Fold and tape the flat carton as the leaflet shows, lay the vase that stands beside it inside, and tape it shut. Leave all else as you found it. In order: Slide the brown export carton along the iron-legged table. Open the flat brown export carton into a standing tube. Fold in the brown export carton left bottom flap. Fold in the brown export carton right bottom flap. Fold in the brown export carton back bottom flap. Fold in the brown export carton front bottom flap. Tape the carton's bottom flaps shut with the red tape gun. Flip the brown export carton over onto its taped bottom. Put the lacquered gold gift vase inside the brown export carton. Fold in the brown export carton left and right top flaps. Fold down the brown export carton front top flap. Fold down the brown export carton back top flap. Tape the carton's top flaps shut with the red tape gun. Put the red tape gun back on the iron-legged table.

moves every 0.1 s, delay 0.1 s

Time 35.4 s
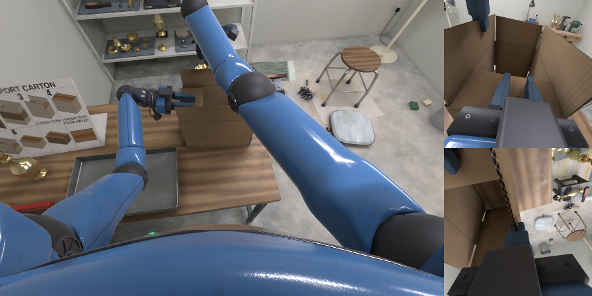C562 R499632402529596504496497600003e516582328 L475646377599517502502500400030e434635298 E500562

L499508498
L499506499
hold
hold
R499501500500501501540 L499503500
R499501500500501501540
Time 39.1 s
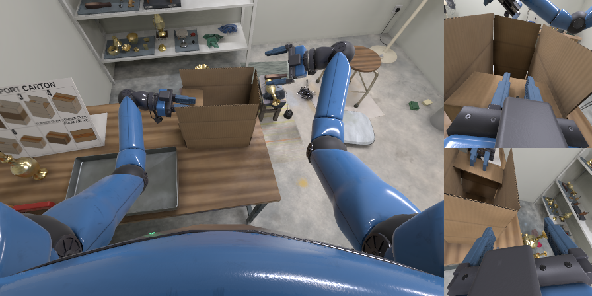C562 R541629402415545527496443582094e571622312 L475648376599515502502500400030e434635298 E500562

hold
R499500500499500500500
hold
hold
R490500500
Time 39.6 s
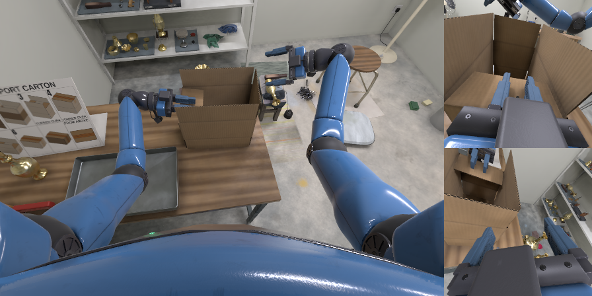C562 R541629402414544527496444583094e571622312 L475648376599515502502500400030e434636298 E500562

R480501500
R476501500
R477500500500499499500
R477502499
R477504499
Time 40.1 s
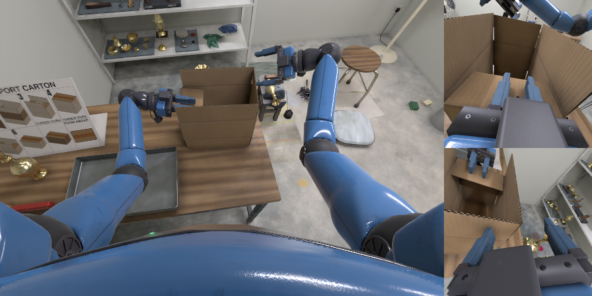C562 R531630402414545526495444582094e567624311 L475648376599515502502500400030e435636298 E500562

R477508499
R478511499500501501494
R480514499
R483516499500500500500
R486519499500500500505
